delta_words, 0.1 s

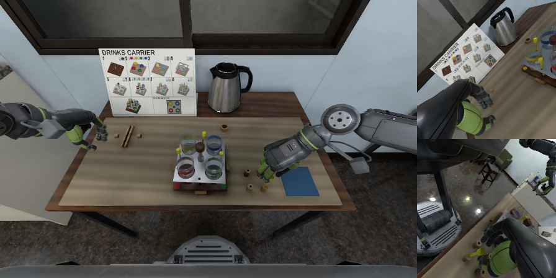R 192 455 222, 0 100 0, -97 0 -25, 25, tips 15 27 124, 24 67 126, 7 67 125, -9 40 66, -21 39 59. L -316 371 284, 0 100 0, -26 0 -97, 19, tips 15 -30 125, 24 -64 125, 7 -64 126, -10 -40 66, -21 -39 59. Base. Head 0 52. Camera 586, 0 78 62, 100 0 0

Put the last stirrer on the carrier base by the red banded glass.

R right 1 down 8 tipaway 0 open 1t500500500i500500500m500500500r500500500l500500500 L right 0 open 1t500501500i500499500m500500500r500500500l500500500 B500500500
